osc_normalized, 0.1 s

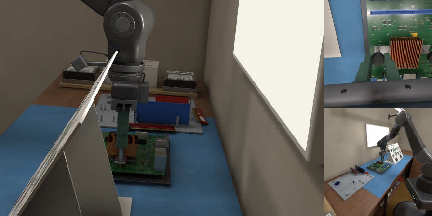R 400 -465 839, 1 0 -100, 51 86 1, 22. Base. Camera -111 -1315 1171, 56 79 -26, 83 -56 7

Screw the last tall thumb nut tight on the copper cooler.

[0.000, -0.002, -0.002, 0.000, -0.001, -0.005, 0.83, 0.000, 0.000, 0.000]
